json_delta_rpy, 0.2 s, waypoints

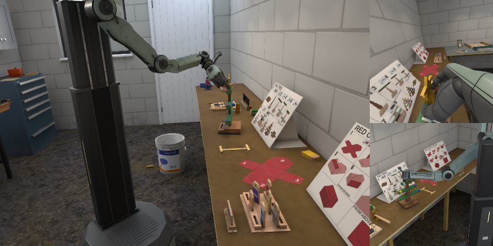R 323 626 285, 55 37 -75, 57 -82 1, 30, tips 20 21 148, 20 87 150, 8 52 88, -13 48 79. Base. Camera 1334 -640 601, -71 63 -32, 68 73 -6

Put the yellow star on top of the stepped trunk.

{"arm": {"position": {"x": -9.6, "y": -6.1, "z": 11.7}, "rotation": {"roll": 0.0, "pitch": -0.1, "yaw": 0.0}, "grip": 0.22, "thumb": {"thumb_x": -0.1, "thumb_y": 5.5, "thumb_z": 0.0}, "index": {"index_x": 0.5, "index_y": -4.5, "index_z": -0.5}, "middle": {"middle_x": 0.0, "middle_y": 0.0, "middle_z": 0.5}, "ring": {"ring_x": 0.0, "ring_y": -0.1, "ring_z": 0.1}}, "base": {"forward": -0.8, "left": 0.0, "turn_left": 0.0}}
